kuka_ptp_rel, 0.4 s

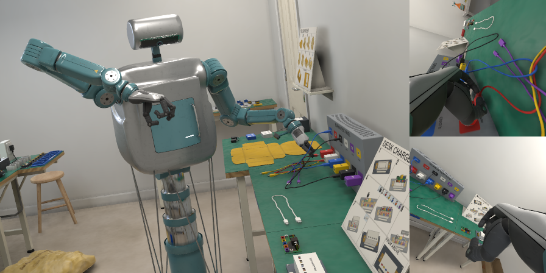R joints -22 130 27 133 77 -14 43, 424 -150 1171, 18 19 -97, 68 68 26, 18, tips 17 24 106, 17 70 108, 7 44 74. L joints -34 23 42 112 61 -46 -69, 280 537 871, 27 43 -86, -89 45 -5, 4, tips 17 -34 106, 19 -60 108, 6 -45 63. Torso joints 379. Base. Camera 1900 -671 1424, -90 40 -20, 43 89 -15

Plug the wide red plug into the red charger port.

R: GRIP(18.3)
L: PTP_REL {A1 0.50, A2 -0.04, A3 0.07, A4 -0.50, A5 -0.04, A6 0.37, A7 0.26}
L: GRIP(0.0)
